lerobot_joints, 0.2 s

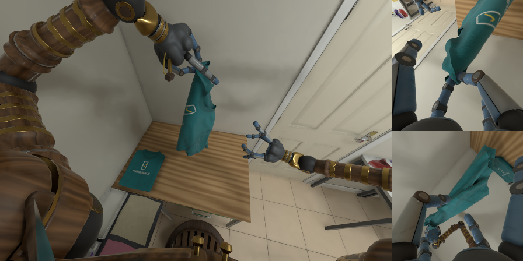R joints 70 92 -135 114 42 39 -69, 591 -187 1281, 38 92 -9, -92 38 1, 56, tips 0 -38 179, 146 0 157, 0 38 179, -140 0 163. L joints 58 97 -56 129 88 -76 33, 626 113 1652, 58 -41 -70, -48 52 -70, 0, tips 0 9 178, 116 0 177, 7 -9 180, -116 0 177. Torso joints 633. Base. Head 11 49. Camera 114 13 1875, 64 12 -76, 18 -98 0
{"right_j1.pos": 70.4, "right_j2.pos": 91.5, "right_j3.pos": -135.2, "right_j4.pos": 113.8, "right_j5.pos": 42.0, "right_j6.pos": 39.1, "right_j7.pos": -69.0, "right_grip.pos": 29, "right_thumb_x.pos": 0.0, "right_thumb_y.pos": -37.9, "right_thumb_z.pos": 178.6, "right_index_x.pos": 145.9, "right_index_y.pos": 0.0, "right_index_z.pos": 157.4, "right_middle_x.pos": -0.1, "right_middle_y.pos": 38.0, "right_middle_z.pos": 178.6, "right_ring_x.pos": -140.2, "right_ring_y.pos": 0.0, "right_ring_z.pos": 162.6, "left_j1.pos": 57.8, "left_j2.pos": 97.3, "left_j3.pos": -56.4, "left_j4.pos": 128.8, "left_j5.pos": 88.1, "left_j6.pos": -75.8, "left_j7.pos": 32.7, "left_grip.pos": 0, "left_thumb_x.pos": 0.0, "left_thumb_y.pos": 9.5, "left_thumb_z.pos": 178.0, "left_index_x.pos": 115.5, "left_index_y.pos": -0.1, "left_index_z.pos": 177.0, "left_middle_x.pos": 7.0, "left_middle_y.pos": -8.6, "left_middle_z.pos": 180.2, "left_ring_x.pos": -115.9, "left_ring_y.pos": -0.1, "left_ring_z.pos": 177.2, "t1.pos": 633.4, "forward.pos": 0.0, "left.pos": 0.0, "turn_left.pos": 0.0, "pan.pos": 10.6, "tilt.pos": 49.0}

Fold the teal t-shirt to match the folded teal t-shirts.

{"right_j1.pos": 67.8, "right_j2.pos": 89.2, "right_j3.pos": -135.2, "right_j4.pos": 108.8, "right_j5.pos": 35.9, "right_j6.pos": 46.2, "right_j7.pos": -63.5, "right_grip.pos": 29, "right_thumb_x.pos": 0.0, "right_thumb_y.pos": -37.9, "right_thumb_z.pos": 178.5, "right_index_x.pos": 146.4, "right_index_y.pos": 0.0, "right_index_z.pos": 157.9, "right_middle_x.pos": -0.1, "right_middle_y.pos": 38.1, "right_middle_z.pos": 178.6, "right_ring_x.pos": -145.7, "right_ring_y.pos": 0.0, "right_ring_z.pos": 157.0, "left_j1.pos": 57.7, "left_j2.pos": 95.9, "left_j3.pos": -55.4, "left_j4.pos": 127.7, "left_j5.pos": 91.7, "left_j6.pos": -75.6, "left_j7.pos": 26.2, "left_grip.pos": 0, "left_thumb_x.pos": 0.0, "left_thumb_y.pos": -7.6, "left_thumb_z.pos": 166.7, "left_index_x.pos": 116.0, "left_index_y.pos": -0.1, "left_index_z.pos": 176.2, "left_middle_x.pos": -0.3, "left_middle_y.pos": 21.3, "left_middle_z.pos": 159.1, "left_ring_x.pos": -116.1, "left_ring_y.pos": -0.1, "left_ring_z.pos": 177.2, "t1.pos": 633.5, "forward.pos": 0.0, "left.pos": 0.0, "turn_left.pos": 0.0, "pan.pos": 10.6, "tilt.pos": 49.0}
